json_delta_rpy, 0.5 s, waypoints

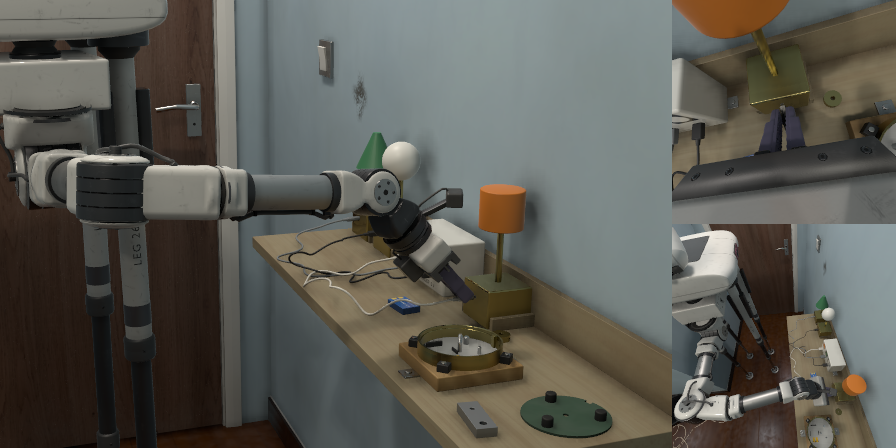R 628 514 51, 8 67 -74, 99 -14 -1, 8. Base. Camera 1738 -285 518, -85 45 -26, 46 89 1

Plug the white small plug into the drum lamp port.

{"arm": {"position": {"x": 2.1, "y": 10.4, "z": -1.0}, "rotation": {"roll": 0.3, "pitch": -0.3, "yaw": 0.0}, "grip": 0.00}, "base": {"forward": 0.0, "left": -0.1, "turn_left": 0.0}}
